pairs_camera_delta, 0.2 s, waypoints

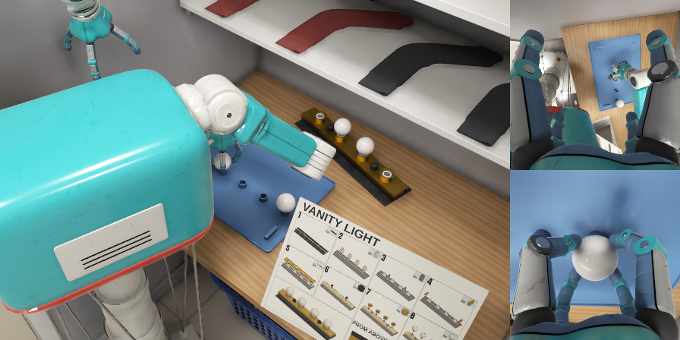R -95 -28 1519, -1 68 73, -11 -73 67, 45, tips 0 -29 122, 29 0 123, 0 30 123, -30 0 123. L -324 -258 1110, -2 36 93, 4 -93 36, 126, tips 0 73 123, 73 0 123, 0 -73 123, -73 0 123. Base. Camera 1157, 2 -68 -73

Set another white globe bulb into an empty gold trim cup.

R: position x=+0 y=-7 z=-6 rotation rx=+0.0 ry=+0.2 rz=+0.2 grip=-15 thumb thumb_x=+0 thumb_y=+11 thumb_z=-4 index index_x=-17 index_y=+0 index_z=-6 middle middle_x=+0 middle_y=-16 middle_z=-5 ring ring_x=+17 ring_y=+0 ring_z=-6 | L: position x=+0 y=+0 z=+0 rotation rx=-0.1 ry=+0.0 rz=+0.0 | base forward=+0 left=+0 turn_left=+0.0
